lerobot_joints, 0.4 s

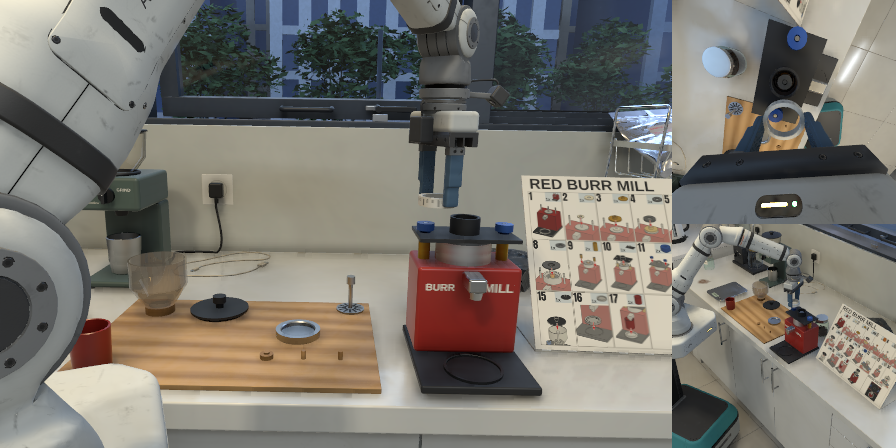R joints -29 31 83 0 66 32, 575 290 1050, 0 0 -100, -4 -100 0, 56. Torso joints 496. Base. Camera 154 -308 1158, 39 90 -21, 92 -39 2
{"j1.pos": -29.3, "j2.pos": 30.8, "j3.pos": 83.2, "j4.pos": 0.2, "j5.pos": 65.8, "j6.pos": 31.8, "grip.pos": 51, "t1.pos": 495.8, "forward.pos": 0.0, "left.pos": 0.0, "turn_left.pos": 0.0}

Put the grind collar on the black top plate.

{"j1.pos": -26.9, "j2.pos": 36.2, "j3.pos": 74.5, "j4.pos": -0.2, "j5.pos": 68.8, "j6.pos": 25.6, "grip.pos": 42, "t1.pos": 495.9, "forward.pos": 0.0, "left.pos": 0.0, "turn_left.pos": 0.0}
